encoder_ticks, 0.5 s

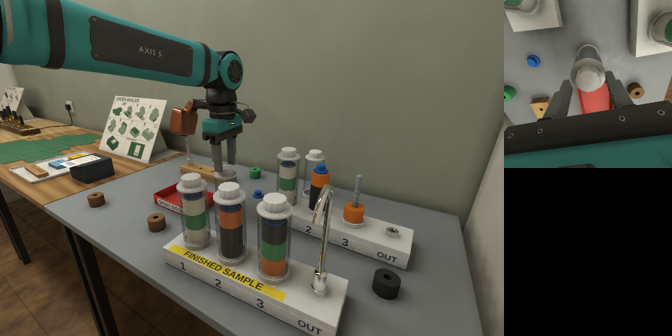R joints 10 -5 104 0 81 -99, 596 -98 167, 0 0 -100, -100 2 0, 52. Camera 83 -430 396, 83 41 -37, 44 -90 -1
2166,1991,3235,2048,2965,920,52

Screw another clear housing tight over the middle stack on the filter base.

2166,1992,3249,2047,2951,920,0
